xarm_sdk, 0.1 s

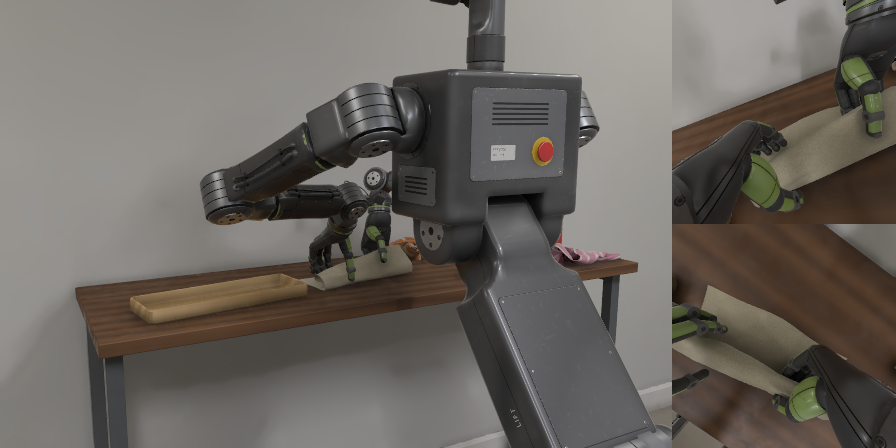R 478 -72 37, -81 14 -57, 58 9 -81, 9, tips 15 33 124, 21 58 125, 4 56 125, -12 63 122, -27 70 110. L 456 57 31, 7 -23 -97, -97 -22 -2, 68, tips 15 -5 124, 21 -88 126, 4 -88 125, -12 -89 121, -28 -91 109. Base. Camera -835 729 376, 88 -45 -16, -46 -89 0
right.set_servo_cartesian([478.4, -72.1, 36.6, -125.0, -8.9, 86.6])
right.set_gripper_position(81)
right.move_thumb(15.2, 32.9, 123.9)
right.move_index(20.7, 57.8, 125.2)
right.move_middle(4.4, 56.3, 125.1)
right.move_ring(-12.3, 62.9, 121.5)
right.move_little(-27.3, 69.6, 109.6)
left.set_servo_cartesian([455.9, 57.4, 31.3, -178.7, -13.9, -77.5])
left.set_gripper_position(605)
left.move_thumb(14.7, -4.9, 124.1)
left.move_index(21.2, -88.2, 125.6)
left.move_middle(4.3, -88.2, 125.4)
left.move_ring(-12.4, -88.7, 121.4)
left.move_little(-28.0, -90.7, 108.8)
base.move(0.0, 0.0, 0.0)

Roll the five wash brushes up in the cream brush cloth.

right.set_servo_cartesian([478.6, -72.1, 36.4, -125.0, -8.9, 86.6])
right.set_gripper_position(45)
right.move_thumb(15.6, 35.5, 123.3)
right.move_index(20.5, 55.0, 124.5)
right.move_middle(4.4, 56.2, 125.1)
right.move_little(-27.3, 69.0, 109.6)
left.set_servo_cartesian([455.7, 56.4, 22.2, -176.2, -14.0, -78.1])
left.set_gripper_position(601)
left.move_thumb(14.8, -4.9, 124.1)
left.move_index(21.1, -87.4, 125.4)
left.move_middle(4.4, -88.1, 125.3)
left.move_ring(-12.4, -88.1, 121.2)
left.move_little(-28.0, -90.8, 108.8)
